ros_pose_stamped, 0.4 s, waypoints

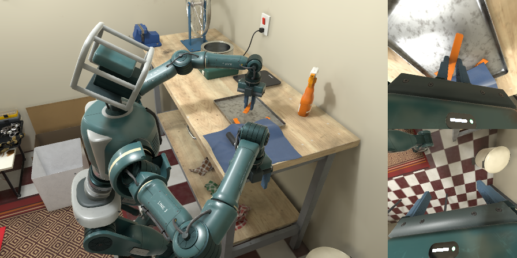R 338 -353 975, 0 0 -100, 100 -1 0, 110. L 602 107 931, 0 0 -100, 66 -75 -1, 17. Base. Camera 0 -842 1647, 26 75 -61, 94 -34 -1
right_pose: {position: {x: 0.3376, y: -0.3535, z: 0.9750}, orientation: {x: 0.711, y: 0.703, z: 0.001, w: 0.001}}
right_gripper: {position: 0.1100}
left_pose: {position: {x: 0.6023, y: 0.1070, z: 0.9310}, orientation: {x: -0.935, y: -0.354, z: 0.001, w: 0.003}}
left_gripper: {position: 0.0175}
base: {forward: 0.0000, left: 0.0000, turn_left: 0.000}

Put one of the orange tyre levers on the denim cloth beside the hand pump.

right_pose: {position: {x: 0.3374, y: -0.3533, z: 0.9750}, orientation: {x: 0.711, y: 0.703, z: 0.001, w: 0.001}}
left_pose: {position: {x: 0.5670, y: 0.0702, z: 0.9539}, orientation: {x: -0.904, y: -0.428, z: 0.003, w: 0.003}}
left_gripper: {position: 0.0148}
